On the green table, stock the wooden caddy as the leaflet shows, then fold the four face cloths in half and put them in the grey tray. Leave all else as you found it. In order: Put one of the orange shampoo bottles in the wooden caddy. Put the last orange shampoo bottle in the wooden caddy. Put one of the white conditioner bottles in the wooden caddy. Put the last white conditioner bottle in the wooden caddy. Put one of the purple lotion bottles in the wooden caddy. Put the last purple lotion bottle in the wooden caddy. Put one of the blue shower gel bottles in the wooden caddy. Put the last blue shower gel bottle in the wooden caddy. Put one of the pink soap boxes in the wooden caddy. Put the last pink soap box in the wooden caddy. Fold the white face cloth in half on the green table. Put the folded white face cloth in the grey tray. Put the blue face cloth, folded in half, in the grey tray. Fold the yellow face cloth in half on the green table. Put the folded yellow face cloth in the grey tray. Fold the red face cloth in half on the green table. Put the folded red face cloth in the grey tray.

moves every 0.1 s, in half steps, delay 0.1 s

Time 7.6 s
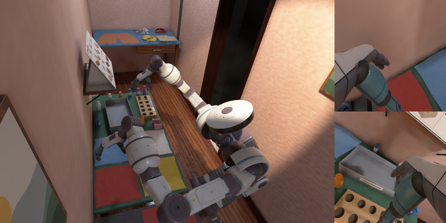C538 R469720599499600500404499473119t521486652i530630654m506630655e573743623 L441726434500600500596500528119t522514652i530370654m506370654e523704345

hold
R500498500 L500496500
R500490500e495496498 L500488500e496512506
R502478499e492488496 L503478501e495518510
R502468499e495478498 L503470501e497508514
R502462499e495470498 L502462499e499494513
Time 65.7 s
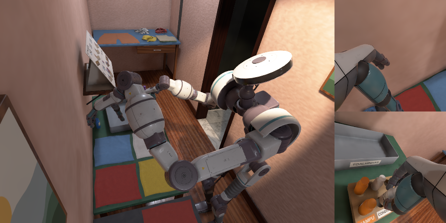C538 R484749593500600500412500548023t521535653i530578654m505579655e612739597 L440664434500600501596500528119t522514652i530370654m506370654e528671365

R500502500
R500504500
R500510500
R500518500
R500524500
R500524500
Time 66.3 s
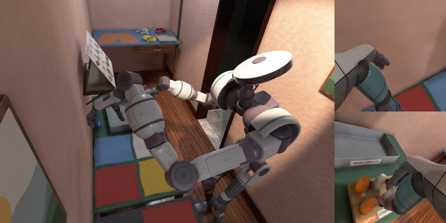C538 R484751593500600500412500548023t521535653i530578654m505579655e613740597 L441664434500600501596500528119t522514652i530370654m506370654e528671365

R500524500
R500524500
R500522500501500502500t500509498i500495499m501495499
R500518500
R500514500
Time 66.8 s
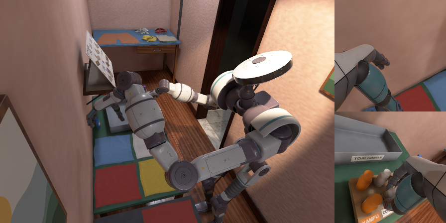C538 R484757593500600500412500548023t521535653i530578654m505579655e615742595 L441664434500600501596500528119t522514652i530370654m506370654e528671365

R500510500
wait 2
Rt500507499i500496499m500496499
Rt500502500i500499500m500499500
Rt500499500i500501500m500501500
hold
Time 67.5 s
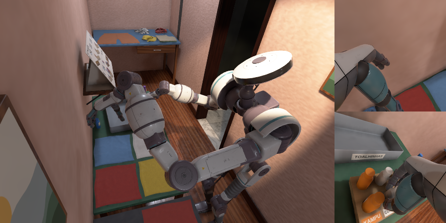C538 R484759593499600500412499548025t521534654i530578655m506580655e616743594 L441664434500600501596500528119t522514652i530370654m506370654e528671365

Rt500499500i500501500m500501500
Ri500501500m500501500
Rt500497500i500504500m500504500
Rt500493499i500509499m500508499
Rt500491500i499510500m500509500
Rt500495500m500506500
hold
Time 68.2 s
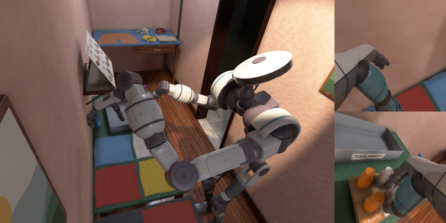C538 R484760593499600500412499548043t521525653i530589655m506589655e616743594 L441664434500600501596500528119t522514652i530370654m506370654e528671365

Rm500501499
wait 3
R500492500
R500480500
R500462500
R500444500
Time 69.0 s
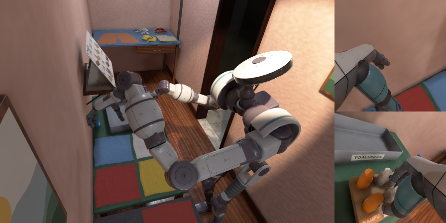C538 R484758593499600500412499548046t521525653i530591655m506591654e615742594 L441664434500600501596500528119t522514652i530370654m506370654e528671365

R498426505
R493420515e465468532
R477444543
R464476569
R457496584
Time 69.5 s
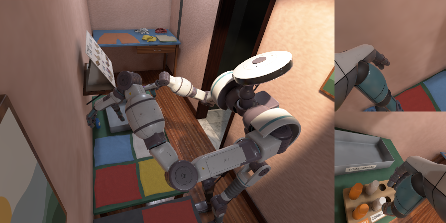C538 R481740599499600500412499548046t521525653i530591655m506591654e606735602 L441664434500600501596500528119t522514652i530370654m506370654e528671365

R455502587
R455502587
R455502585
R455504587
R455504587
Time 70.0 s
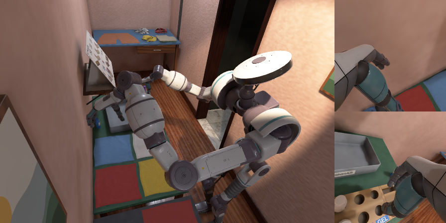C538 R470740620500600500412500548046t521525653i530591655m506591654e599730606 L441664434500600501596500528119t522514652i530370654m506370654e528671365

R455504587
R455502585
R459504584e464462518
R460508577
R469526561
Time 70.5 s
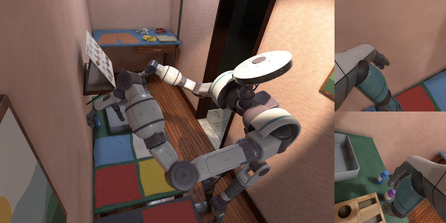C538 R458741643500600499412501548046t521525653i530591655m506591654e588721610 L441664434500600501596500528119t522514652i530370654m506370654e528671365

R480548539
R490558519
R498558505
R502554499
R501544497
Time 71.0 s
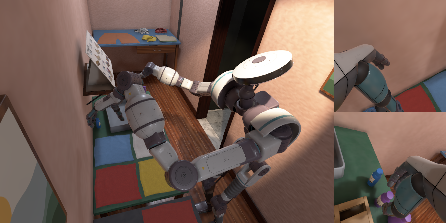C538 R453752653500600500412500548046t521525653i530591655m506591654e584720610 L440664434500600501596500528119t522514652i530370654m506370654e528671365

R499534498
R500528500
R500518500
R500510500
hold
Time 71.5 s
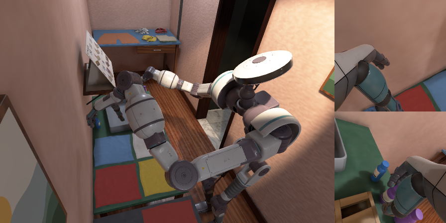C538 R453761652500600500412500548046t521525653i530591655m506591654e585723608 L440664434500600501596500528119t522514652i530370654m506370654e528671365

hold
hold
Rt500504500i500496500m500497500
Rt500506500i500494500m500496500
Ri500494500m500496500
Rt500505500i500494500m500496500
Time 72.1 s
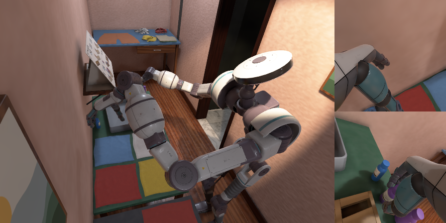C538 R453761652500600500412499548037t521529653i530586655m506588654e585723608 L441664434500600501596500528119t522514652i530370654m506370654e528671365

Rt500504500i500494500m500496500
Rt500504500i500494500m500496500
Rt500504500i500494500m500496500
Rt500499500i500499500m500496501
Rm500496500
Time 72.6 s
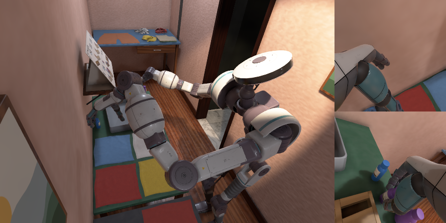C538 R453761652499600500412499548027t521533654i530579655m506582654e585723608 L441664434500600501596500528119t522514652i530370654m506370654e528671365

Ri500500499m500495500
Rt500501500m500494500
Rt500507499i500495499m500499500
Rt501513497i500492498m500499498
Rt501517496i500490498m500497498
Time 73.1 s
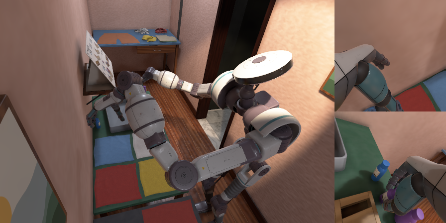C538 R453761652499600500412499548025t521533654i530578655m506578655e585723608 L441664434500600501596500528119t522514652i530370654m506370654e528671365

Rt501511497i500493498m500497498
Rt501509498
hold
hold
R500492500
